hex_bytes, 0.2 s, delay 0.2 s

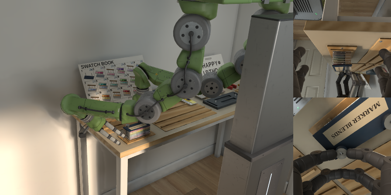R 1 661 1277, 0 100 7, -100 0 -5, 13, tips 17 -15 130, 18 14 130, -18 5 129, -18 -5 129. L -128 652 1135, 57 70 43, -60 0 80, 126, tips 18 72 147, 18 -72 147, -18 -71 147, -18 71 147. Base. Camera 711, 2 39 92, 100 -4 0

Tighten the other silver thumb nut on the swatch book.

7F67F68018037EE8DDFFF8008008007F3801800800800800800800800800800800800800800000800800800800800800800800800800800800800800800
